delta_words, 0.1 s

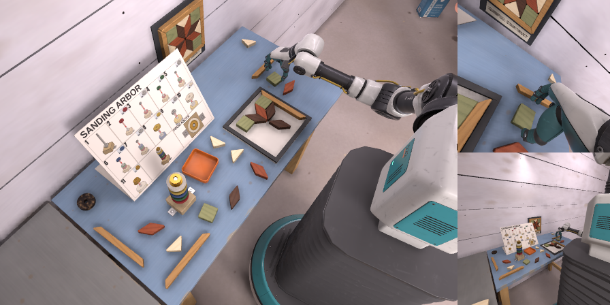R 215 1003 913, -1 100 0, -69 0 72, 61, tips 15 9 124, 24 85 125, 7 85 125, -10 40 66, -22 39 60. Base. Camera 1051, 2 88 48, 100 -3 0

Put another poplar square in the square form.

R right 1 down 14 near 1 tipright 1 close 7t500504500i500497500m499497500r500500499l500500500 B500500500
